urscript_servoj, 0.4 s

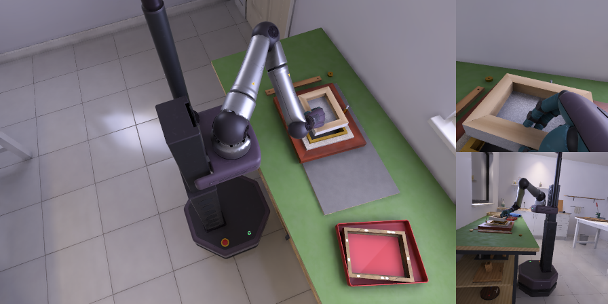R joints -48 76 -53 132 -26 -86 92, 461 94 926, 15 57 -81, 99 -8 12, 22, tips 15 29 124, 24 66 126, 6 65 126, -10 43 56, -22 42 51. Torso joints 782. Base. Camera -83 -459 1989, 12 43 -90, 94 -35 -4
servoj([-0.8374, 1.3345, -0.9241, 2.2964, -0.4468, -1.4976, 1.6079])
rq_move(197)
set_thumb([0.015, 0.029, 0.124])
set_index([0.024, 0.066, 0.126])
set_middle([0.006, 0.065, 0.126])
set_ring([-0.010, 0.043, 0.056])
set_little([-0.022, 0.042, 0.051])
set_torso([0.782])
set_base([0.000, 0.000, 0.0000])

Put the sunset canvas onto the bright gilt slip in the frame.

servoj([-0.8281, 1.3505, -0.9065, 2.2888, -0.4281, -1.5051, 1.5959])
rq_move(236)
set_thumb([0.016, 0.058, 0.113])
set_index([0.021, 0.050, 0.120])
set_middle([0.006, 0.050, 0.119])
set_ring([-0.010, 0.042, 0.056])
set_little([-0.021, 0.042, 0.051])
set_base([0.000, 0.000, 0.0004])
